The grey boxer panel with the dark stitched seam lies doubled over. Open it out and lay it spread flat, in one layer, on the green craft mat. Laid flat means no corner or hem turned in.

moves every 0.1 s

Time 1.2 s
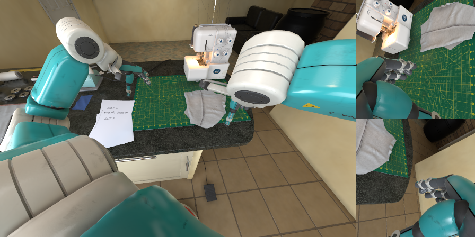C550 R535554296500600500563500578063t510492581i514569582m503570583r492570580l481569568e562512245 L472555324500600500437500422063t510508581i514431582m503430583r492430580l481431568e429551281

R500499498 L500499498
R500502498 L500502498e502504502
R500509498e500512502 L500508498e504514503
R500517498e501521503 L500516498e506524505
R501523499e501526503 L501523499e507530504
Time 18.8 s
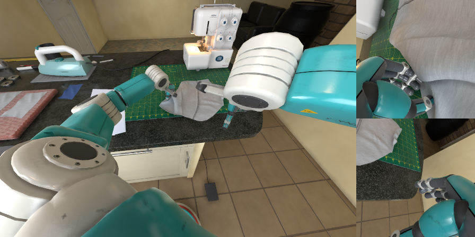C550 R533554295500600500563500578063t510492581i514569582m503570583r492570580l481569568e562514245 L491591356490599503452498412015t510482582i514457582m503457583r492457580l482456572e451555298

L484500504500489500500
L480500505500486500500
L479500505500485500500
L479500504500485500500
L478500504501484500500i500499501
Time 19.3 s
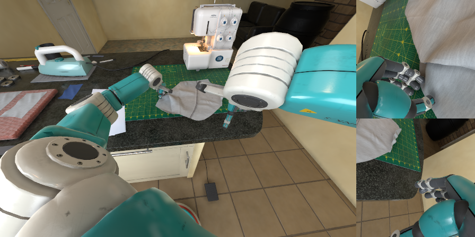C550 R533554295500600500563500578063t510492581i514569582m503570583r492570580l481569568e562514245 L482591359490599500473498404014t510482582i514458582m503457583r492457580l482456572e449555297

L478500505501484500500
L478500505500484501500
L480500504500486501500
L487500502500491500500i500498501
Li500497501
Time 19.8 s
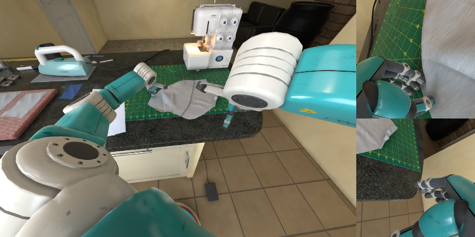C550 R533554295500600500563500578063t510492581i514569582m503570583r492570580l481569568e562514245 L472591362490599498498498400014t510482582i514459583m503457583r492457580l482456572e448554297

hold
Li500496500
hold
Li500496500
Li500496501
hold
Li500496501
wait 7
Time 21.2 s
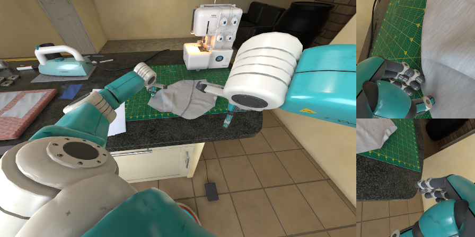C550 R533554295500600500563500578063t510492581i514569582m503570583r492570580l481569568e562514245 L472591362490599498498498400015t510482582i514457582m503457583r492457580l482456572e448554297

L498493500500502500500t500502500i501493501m500498500r500498500l500498500
L496486504500504500500
L497485509502506499500i500498500r500498500
L499488512504507497500i500502499
L501490515506509496500i499504499
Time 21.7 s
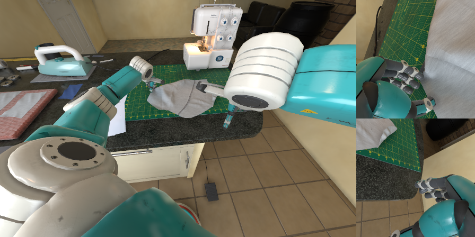C550 R534554295500600500563500578063t510492581i514569582m503570583r492570580l481569568e562514245 L471586365491600500491500400020t509483582i514452583m503455583r492455580l482454572e449552298

L502492518507510495500
L502494519507510495500
L502495517506509495500
L501496509503506497500
hold
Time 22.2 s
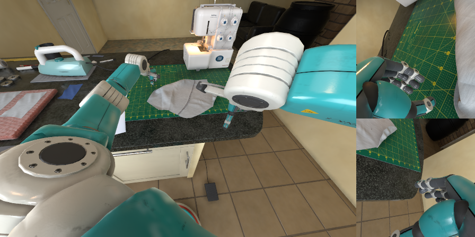C550 R534554294500600500563500578063t510492581i514569582m503570583r492570580l481569568e562514245 L473583376501599512475511404019t509484582i514455582m503455583r492455580l482454572e457550302

hold
hold
hold
hold
L501499495
hold
